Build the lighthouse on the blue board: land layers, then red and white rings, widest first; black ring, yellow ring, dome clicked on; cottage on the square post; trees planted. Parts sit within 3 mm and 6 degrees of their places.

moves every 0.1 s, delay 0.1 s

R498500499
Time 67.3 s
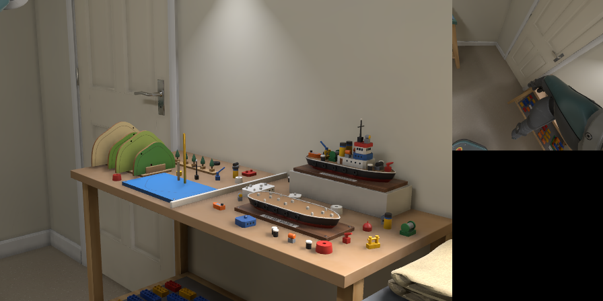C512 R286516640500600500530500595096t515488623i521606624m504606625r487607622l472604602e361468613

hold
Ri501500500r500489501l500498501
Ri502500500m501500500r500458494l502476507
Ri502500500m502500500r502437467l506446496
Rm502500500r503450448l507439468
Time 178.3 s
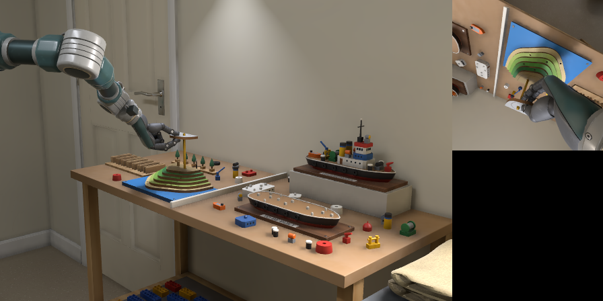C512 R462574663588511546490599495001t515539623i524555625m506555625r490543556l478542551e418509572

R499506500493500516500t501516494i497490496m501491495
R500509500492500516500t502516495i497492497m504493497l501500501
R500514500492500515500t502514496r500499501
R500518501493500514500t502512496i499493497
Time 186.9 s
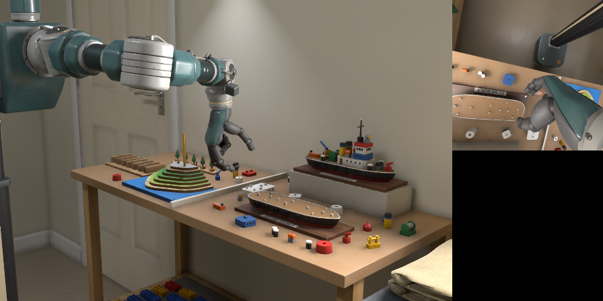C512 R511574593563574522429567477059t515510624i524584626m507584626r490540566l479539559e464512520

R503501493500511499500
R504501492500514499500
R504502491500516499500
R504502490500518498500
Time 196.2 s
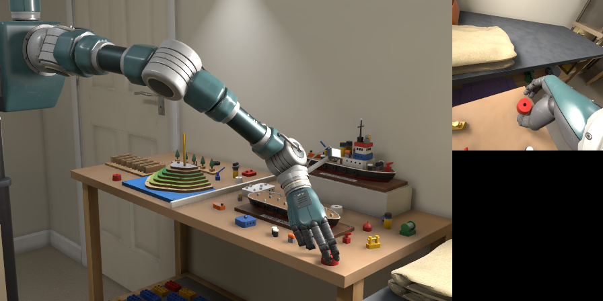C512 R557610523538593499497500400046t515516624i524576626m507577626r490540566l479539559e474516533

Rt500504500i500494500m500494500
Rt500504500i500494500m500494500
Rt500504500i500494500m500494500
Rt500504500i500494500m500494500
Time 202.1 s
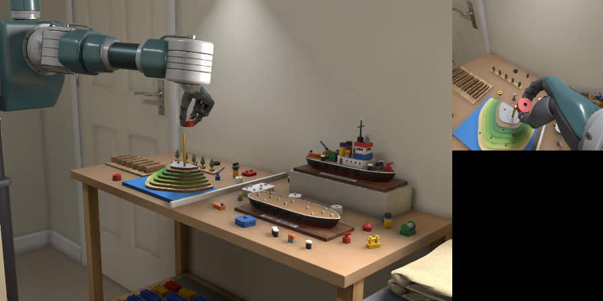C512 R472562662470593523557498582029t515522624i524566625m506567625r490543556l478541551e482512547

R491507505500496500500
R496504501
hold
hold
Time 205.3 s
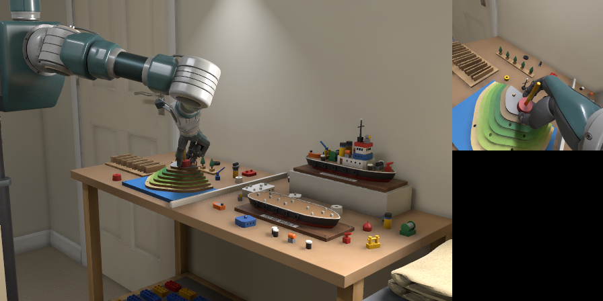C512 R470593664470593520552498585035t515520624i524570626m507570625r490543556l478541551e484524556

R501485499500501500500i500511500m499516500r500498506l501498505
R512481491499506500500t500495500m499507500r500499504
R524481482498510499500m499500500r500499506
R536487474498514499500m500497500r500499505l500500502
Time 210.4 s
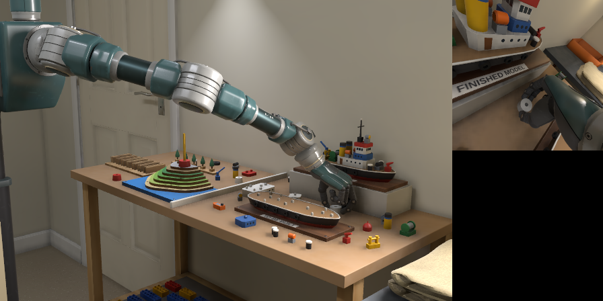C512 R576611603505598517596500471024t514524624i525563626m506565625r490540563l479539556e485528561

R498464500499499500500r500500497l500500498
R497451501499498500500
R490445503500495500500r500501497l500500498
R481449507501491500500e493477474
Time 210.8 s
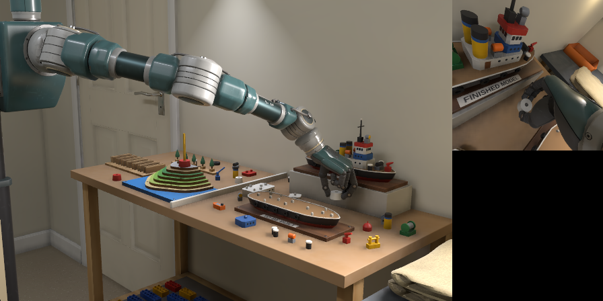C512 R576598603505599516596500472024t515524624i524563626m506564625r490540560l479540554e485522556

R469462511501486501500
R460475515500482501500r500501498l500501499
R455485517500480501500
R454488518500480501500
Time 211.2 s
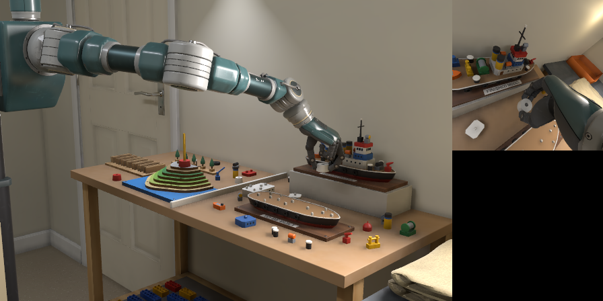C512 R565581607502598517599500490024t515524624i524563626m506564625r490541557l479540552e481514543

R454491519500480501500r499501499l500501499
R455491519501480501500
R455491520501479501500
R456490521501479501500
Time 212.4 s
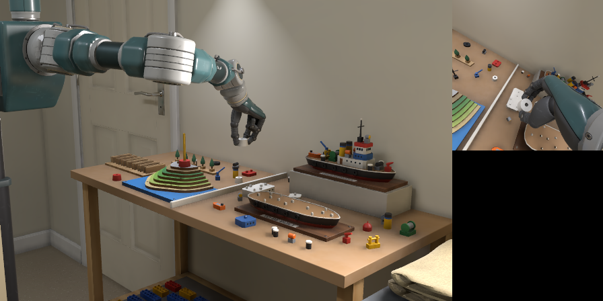C512 R511570633488598512572500570024t515524624i524563626m506564625r490542556l478542551e474511532

R461491531501480500500e511500514
R461491531501480500500e511499516
R461491530500480500500
R460492530500480501500
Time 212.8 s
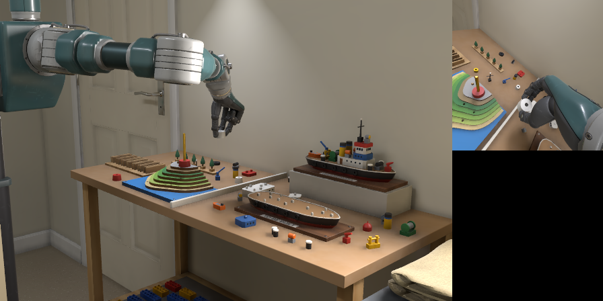C512 R495566645485598509549500587024t515524624i524563626m506564625r490542556l478542551e478511538

R460492531500480501500
R461492531500480501500
R463492529500481500500t503516497i499491498r500501500
R467494526501483500500e510501528
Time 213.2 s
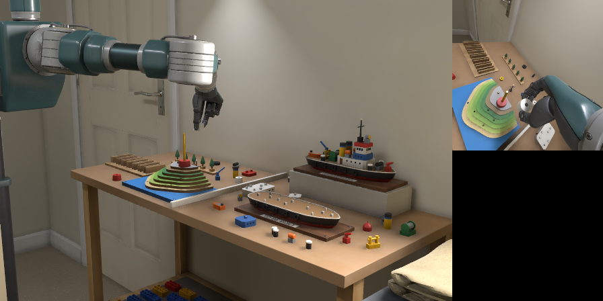C512 R479563657482598503522501598024t515524624i524563626m506564625r490542556l478542551e484513550

R477501517501488500500e507500519
R488509507500494500500
R496508501500498500500
hold
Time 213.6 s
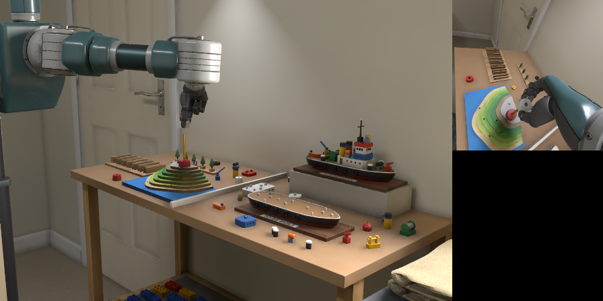C512 R469564665482598500504501600024t515525625i525563626m506565625r490543556l478542551e487513559

hold
hold
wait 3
R498504500501500501500
R498509500
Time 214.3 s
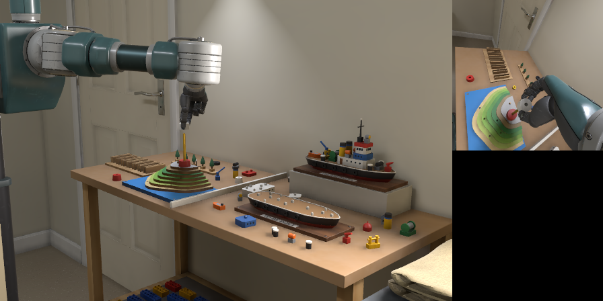C512 R469564665482598500503500600024t515525625i525563626m506565625r490543556l478542551e487513559

R498512500
R498512500
R498516500
R498522499
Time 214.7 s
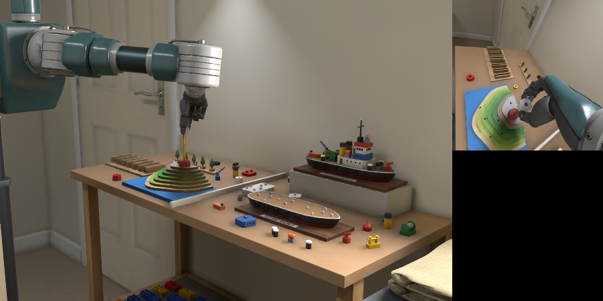C512 R469569665481598501503499600024t515525625i525563626m506565625r490543556l478542551e487515559

R498529499
R498532499
R498532500
R498528499
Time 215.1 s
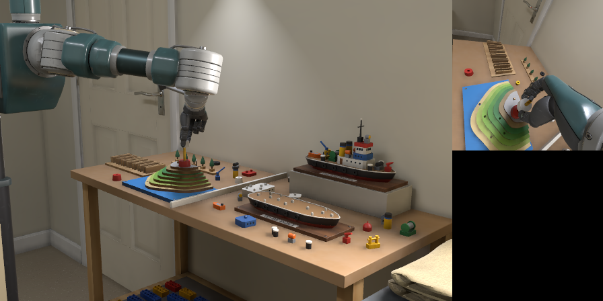C512 R469580665480598501503499600024t515525625i525563626m506565625r490543556l478542551e487519559

R498520499
R497512499
hold
hold
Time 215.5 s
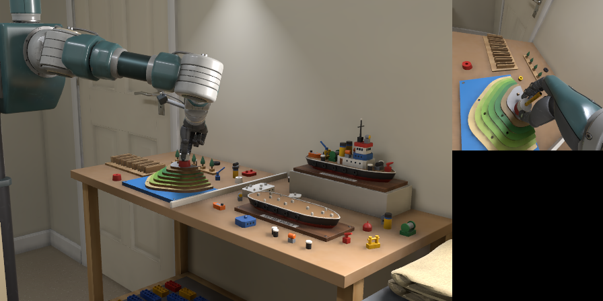C512 R469589665480598501503499600024t515525625i525563626m506565625r490543556l478542551e486522560

R498500499
Rt504515496i497490497m499493497
Rt503511497i498492498m500494498
R498501500t501504499i500497499m500498499
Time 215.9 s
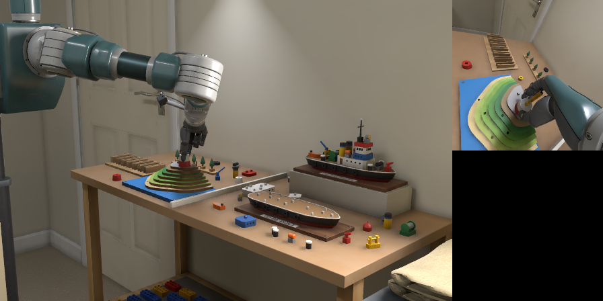C512 R469589665481598502503499600024t515525625i524563626m506565625r490543556l478542551e486523560

Rt499500500i501500500m500501500
Rt500499500i500501500m500502500
Rt500499500i500502500m500502500
Rt500498500i500503500m500502500
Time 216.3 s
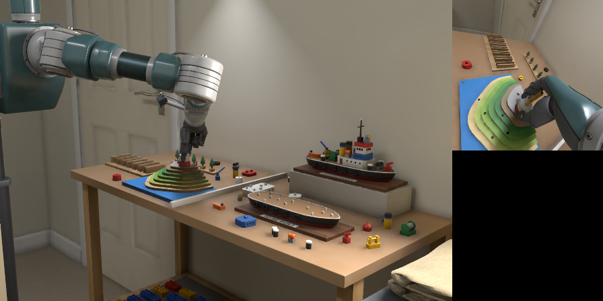C512 R469589665481598502503499600028t515523625i525565626m506567625r490543556l478542551e486523560

R499498500t500495500i500507499m500506500r500499501l500499501
R499492500t500491500i499513499m500511500r500499502
R498483500t500491500i499513499m500511500r500498506l501498505e501490498
R498468501501499500500t500495500i499508500r500499504l501499504
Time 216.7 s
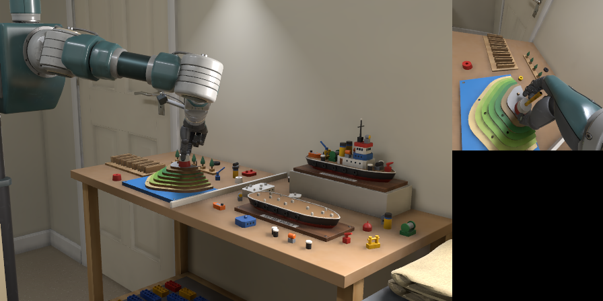C512 R469588664480598501503499600044t515517625i525575626m506575625r490542557l478541552e486522560

R496457502501498499500r500497504
R483458506500494498500r500498503l501499503
R467469511500489497500r500499503
R454487517501484497500l500499502
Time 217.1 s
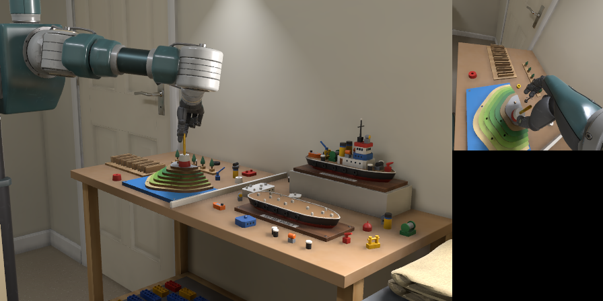C512 R465572666482598501497498600052t515513625i524580626m506580625r490539563l479539557e487517560

R449501519501482496500r500501501l500500502
R446510518501482496500r500501501e505506539
R446511518501482496500r500501501
R446512519502482496500r500501501
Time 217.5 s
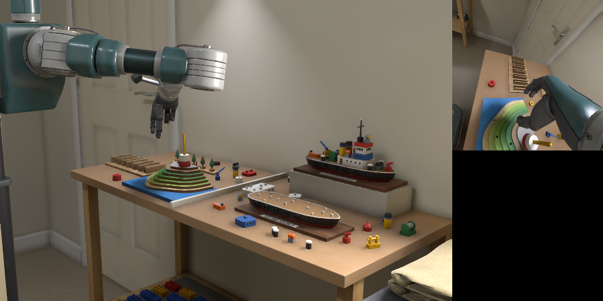C512 R444573673488599499472498596052t515513625i524580626m506580625r490540565l479539559e489518573

R446513519502482496500r500500501
R447513520502482496500
R449516520501482496500e492509552
R456525517501484496500
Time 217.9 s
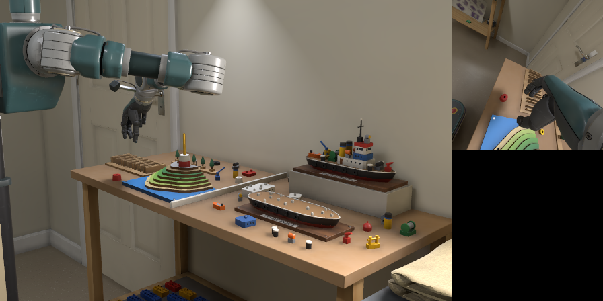C512 R423578680494600499448498586052t515513625i524580626m506580625r490540566l479539559e488523593

R465536513501486496500
R479543506501489497500
R491544501501493498500
R498534499501496499500
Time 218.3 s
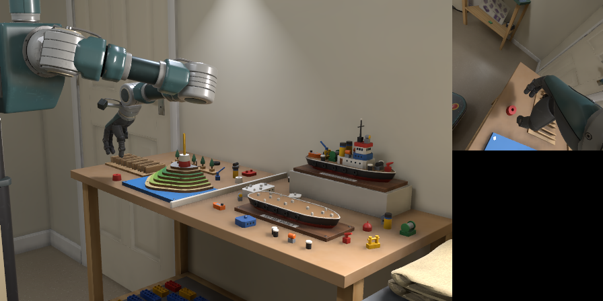C512 R411593685500600499433501574052t515513625i524580626m506580625r490540566l479539559e483530609

R499522499
R499510500
hold
hold
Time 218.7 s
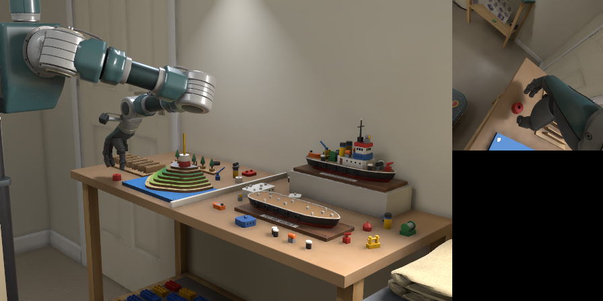C512 R411602685500600499432500573052t515513625i524580626m506580625r490540566l479539559e481536609

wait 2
R499505500t500505500i500495500m500495500
R499511499
R499517499500499500500t500505500i500495500m500495500
R500519499t500505500i500494500m500495500
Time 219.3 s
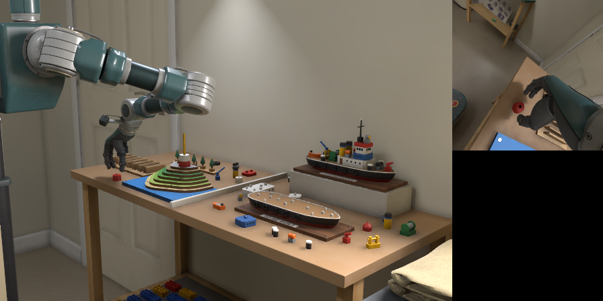C512 R411604685500600499432500573045t515517625i524576626m506576625r490540566l479539559e481537608

R500516499t500504500i500494500m500495500e498505500
R499511500t500504500i500494500m500495500e499503501
R499505500t500505500i500494500m500495500e499501501
Rt500505500i500494500m500495500
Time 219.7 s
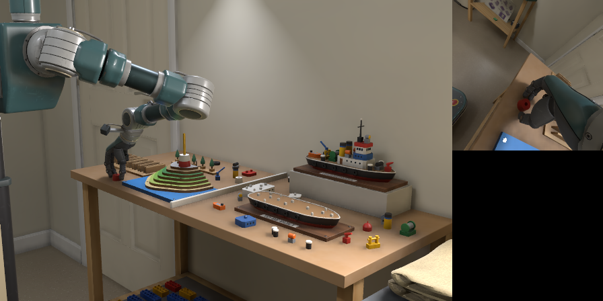C512 R412610685500600499431500572034t515521625i524570626m506571625r490540566l479539559e480539609

R499500500t500505500i500494500m500495500
Rt500505500i500494500m500495500
Rt500501500i500498500m500495500
Rm500498500
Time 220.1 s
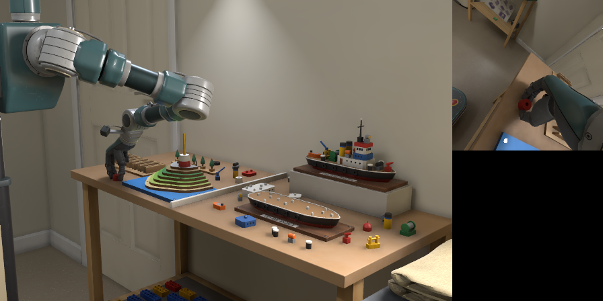C512 R412611685500600500431500572023t515526625i524564626m506565625r490540566l479539559e480540609

Rt501508498i499495498m500498499r500500499
Rt501514496i499493498m500497498r500500497l500501498
Rt501516496i499492498m500495498l501500497
Rm500495498r500500497l501501497
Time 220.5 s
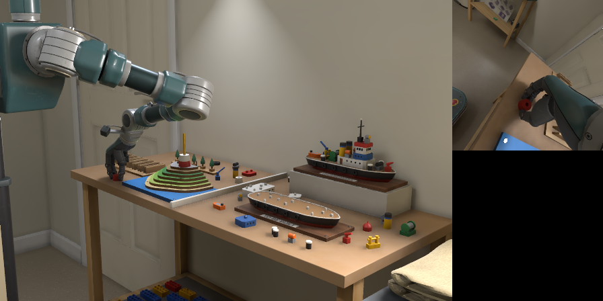C512 R412611685500600499431500572021t515527624i524562626m506564625r490540564l479539558e480540609

Rr500500497l501501498
Ri498492497r500500497l500500498
Rt502514496m500494497r500500497l500500498
Rt503515496r500500497l500500498
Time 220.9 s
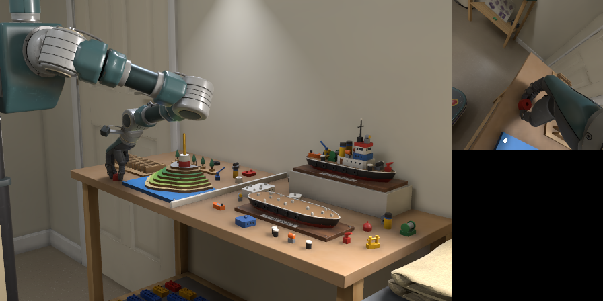C512 R412611685500600500431500573021t514527624i524562626m506564625r490540561l479540555e480540609

R499500500l500501498
Ri498491498r500501498l500501498
Rl500501498
R499500500
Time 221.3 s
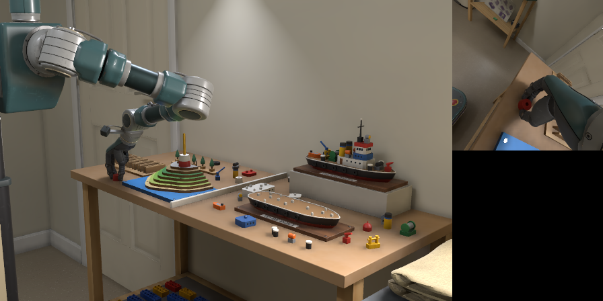C512 R412611685500600499431500572021t515527624i524562626m507563625r490540558l479541552e480540609

R499496500r499501499l500501499
R499489500
R503477500501503500500
R510466499500508500500r500501499
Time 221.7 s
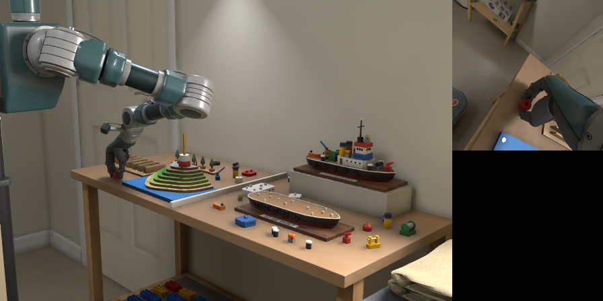C512 R412608685500600500431500573021t515527624i524562626m507563625r490541557l478542551e480539608

R519460498500513500500
R527460498500516499500
R531464495499518500500
R533466493499519500500e511478473
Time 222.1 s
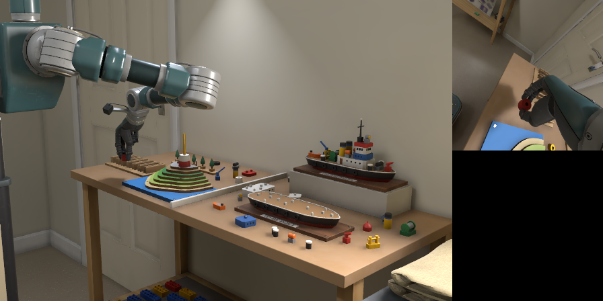C512 R421592684500600500447500585021t515527624i524562626m507563625r490542556l478542551e485532602

R534469489500519500500
R535472486500519500500
R537474483499519500500
R538474483499519500500
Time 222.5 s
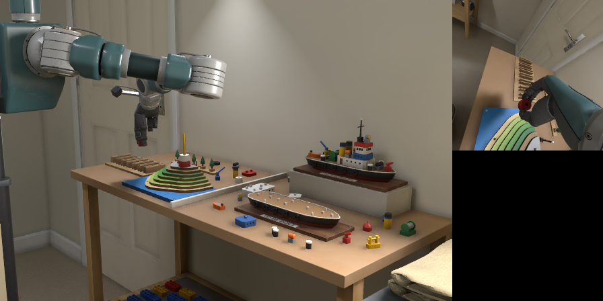C512 R436580679499600500472500596021t515527624i524562626m507563625r490542556l478542551e489524589

R538475483500519499500
R537475483500519499500
R537475482499519500500
R537475482499519500500
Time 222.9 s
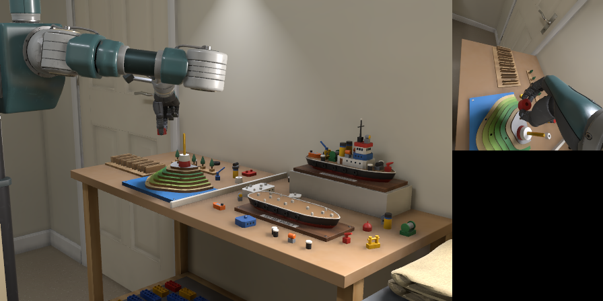C512 R453569672499600500499500600021t515527624i524562626m507563625r490542556l478542551e489519575

R535479483499519500500e496487475
R532485485499517500500e496490479
R523495489500513500500e496495486
R510507495500507499500
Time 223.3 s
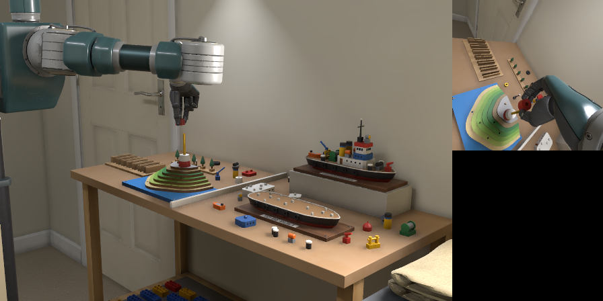C512 R467562665499600499524501597021t515527624i524562626m507563625r490542556l478542551e488514564

R501510499500503499500
hold
hold
R498500500
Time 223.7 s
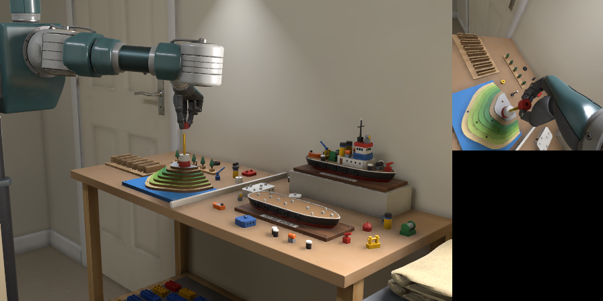C512 R469565665499600499529501596021t515527624i524562626m507563625r490542556l478542551e488514562

hold
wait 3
R499503499501500502500
R499507498502500504500
R499511497502500503500
